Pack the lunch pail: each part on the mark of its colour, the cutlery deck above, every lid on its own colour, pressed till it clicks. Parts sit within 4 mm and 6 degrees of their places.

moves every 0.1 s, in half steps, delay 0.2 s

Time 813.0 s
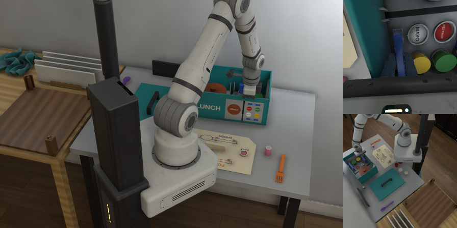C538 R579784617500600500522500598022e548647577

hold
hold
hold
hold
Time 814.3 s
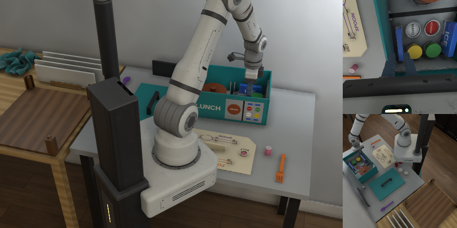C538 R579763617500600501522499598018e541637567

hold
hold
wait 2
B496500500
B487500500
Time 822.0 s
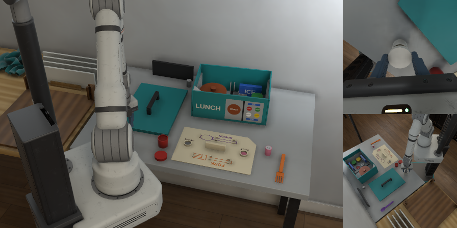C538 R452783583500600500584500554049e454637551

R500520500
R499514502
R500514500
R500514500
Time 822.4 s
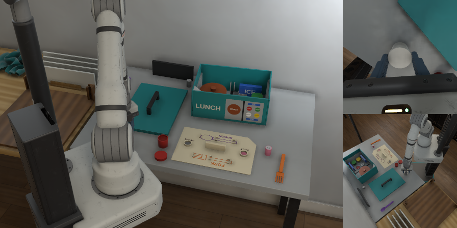C538 R452789583500600500583500555049e453641556

R500520500
R500526500
R500530500
hold
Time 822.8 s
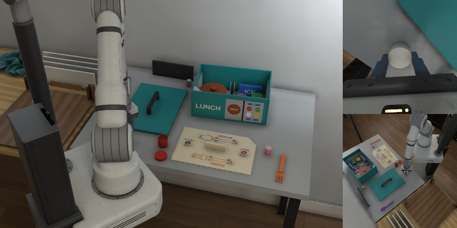C538 R452790583500600500583500555049e453642558

hold
R501526498
hold
R501522498
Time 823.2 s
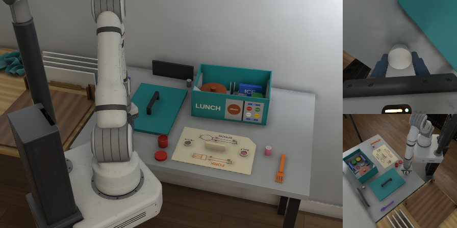C538 R452791583500600500583500555049e453643558

R501506498
R504486501
R523452509
R546420518500502500500
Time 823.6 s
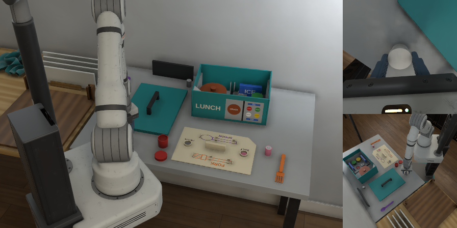C538 R452791583500600500584500555049e453643558

R575412528
R599418537
R613428544498502499500
R617434545498504499500
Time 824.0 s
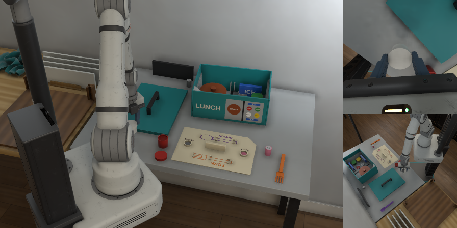C538 R460778586500600500584500554049e459635548

R622442546501504498500
R623448547501504498500
R625454548501504498500
R624456550498504499500
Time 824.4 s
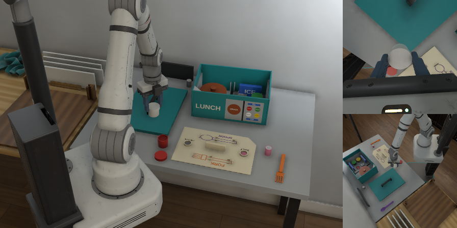C538 R484764596500600500585500553049e470631542

R627460549500504500500
R627462549501504498500
R628466547501504498500
R628470550
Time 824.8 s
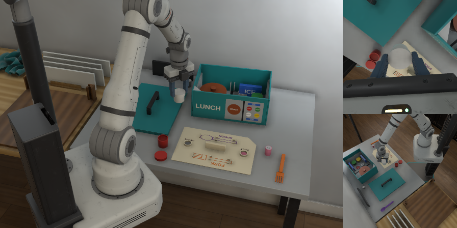C538 R510755606499600500586501550049e481635543

R631476550500504500500
R631480550
R631484550501504498500
R630492551
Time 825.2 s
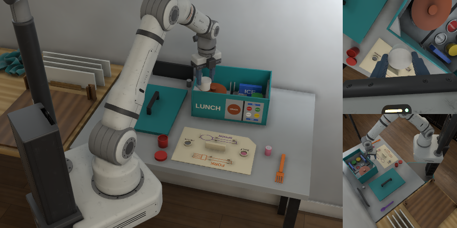C538 R536749616499600500588501548049e494644548

R625508548501502498500
R611522543501502498500
R577534529
R542536517
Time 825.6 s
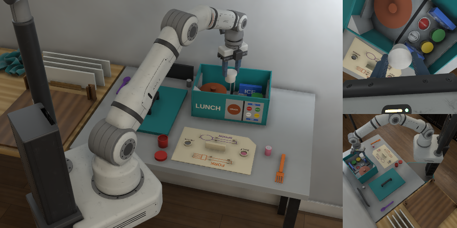C538 R562747626499600499589501546049e508662556

R514524507
hold
hold
hold
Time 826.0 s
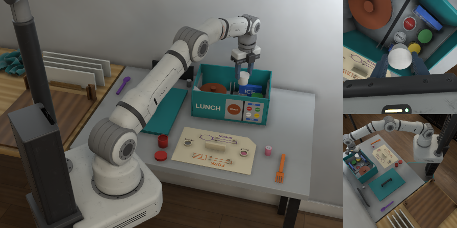C538 R573754630500600500589500546049e515677560

hold
R497520500
R497544500
R497576500
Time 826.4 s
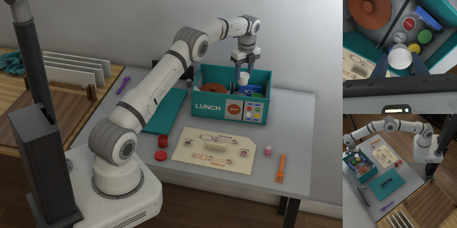C538 R573754630500600500589500546049e515676560

R500594500
R498604499
R498600499
R498580499
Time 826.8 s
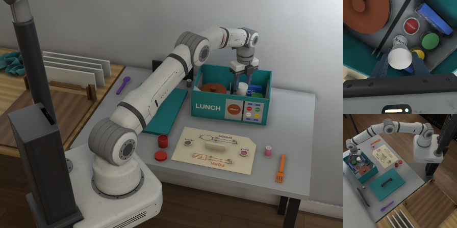C538 R573770630500600500589500546049e517682562

R500554500
R500524500
hold
hold
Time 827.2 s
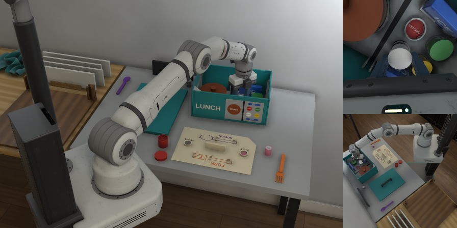C538 R573785630500600500589500546049e518690564

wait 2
R500500500
R501502498
R501504498
R501508498
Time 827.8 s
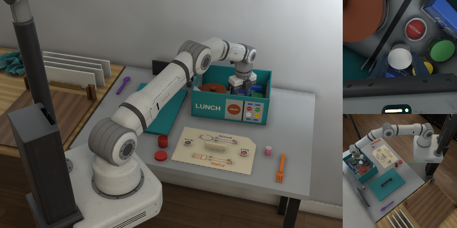C538 R573785630500600500589500546049e518691564

R500510500
R500512500
R500510500
R498510499
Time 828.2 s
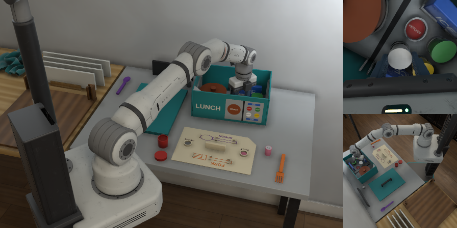C538 R573787630500600500589500546049e519692564

R498508499
hold
hold
hold
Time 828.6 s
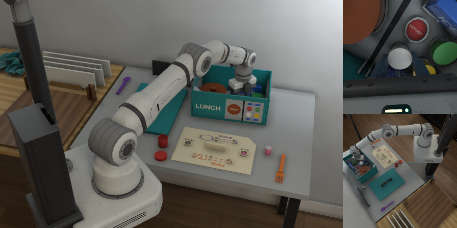C538 R573789630500600500589500546049e519693564

R500502500500500500512
hold
hold
hold
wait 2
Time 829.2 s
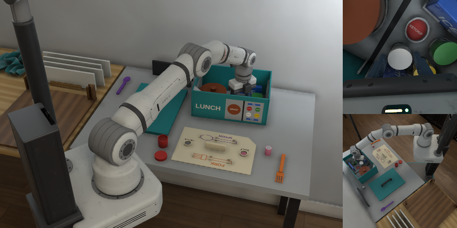C538 R573789630500600500589500546061e519694564

R500498500
hold
R500496500
hold
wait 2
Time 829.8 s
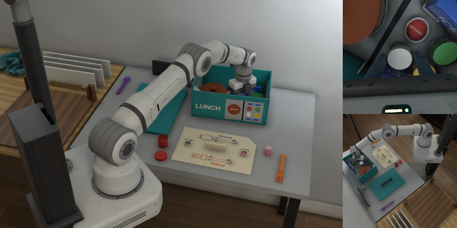C538 R573789630500600500589500546061e519693564

R498474499
R498444499
R500402500
R495378497
R477372481500508500500
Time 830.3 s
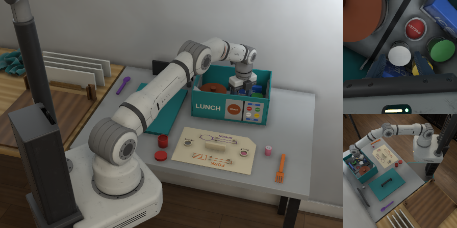C538 R573784630500600500589500546061e518690563

R451386461499518502503
R420422437499534502500
R399460418500550500503
R385492406498560499500
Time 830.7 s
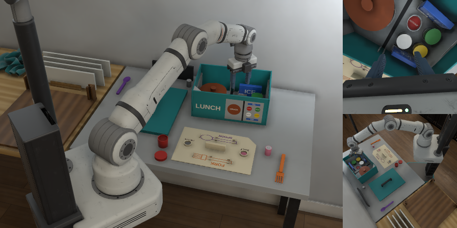C538 R570763628501600500590499543061e513670558

R384510404499562502500
R384526407499562502500
R387534407499562502504
R389540408499562502500
